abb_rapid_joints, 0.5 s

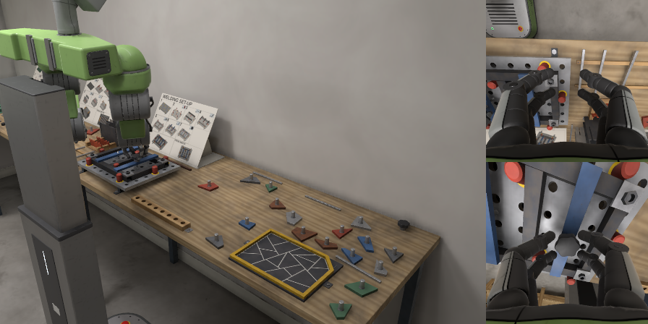R joints -56 39 28 30 139 120 -92, 405 286 102, 0 0 -100, 30 -95 0, 34, tips 18 -25 146, 18 25 146, -18 25 147, -18 -26 147. L joints 61 -22 90 43 57 -144 -95, 276 552 155, -1 0 -100, 2 100 0, 39, tips 18 27 146, 18 -28 146, -18 -27 146, -18 27 146. Torso joints 792. Base. Camera -623 -1245 873, 69 60 -41, 66 -76 0
T_ROB_R: MoveAbsJ [-56.0,38.5,28.4,30.0,139.2,119.9,-92.3], vmax, fine, tool0;
T_ROB_R: g_MoveTo 33.9;
T_ROB_R: Set_thumb [18.2,-25.1,146.4];
T_ROB_R: Set_index [18.4,24.8,146.4];
T_ROB_R: Set_middle [-18.4,25.1,146.8];
T_ROB_R: Set_ring [-18.4,-25.8,146.9];
T_ROB_L: MoveAbsJ [61.0,-22.4,90.1,43.3,57.1,-144.4,-95.0], vmax, fine, tool0;
T_ROB_L: g_MoveTo 38.5;
T_ROB_L: Set_thumb [18.1,27.0,146.2];
T_ROB_L: Set_index [18.4,-27.6,146.2];
T_ROB_L: Set_middle [-18.4,-26.9,146.4];
T_ROB_L: Set_ring [-18.4,26.9,146.2];
Set_torso [792.1];
Set_base [0.0,0.0,0.0];

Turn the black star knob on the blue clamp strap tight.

T_ROB_R: MoveAbsJ [-56.1,37.2,35.3,21.8,141.5,115.6,-153.4], vmax, fine, tool0;
T_ROB_R: g_MoveTo 13.3;
T_ROB_R: Set_thumb [18.2,-16.0,146.4];
T_ROB_R: Set_index [18.4,15.8,146.4];
T_ROB_R: Set_middle [-18.4,15.1,145.8];
T_ROB_R: Set_ring [-18.4,-15.6,145.9];
T_ROB_L: g_MoveTo 38.2;
T_ROB_L: Set_thumb [18.1,26.8,146.2];
T_ROB_L: Set_middle [-18.4,-27.0,146.3];
T_ROB_L: Set_ring [-18.4,26.4,146.1];
Set_base [0.1,-0.2,0.0];
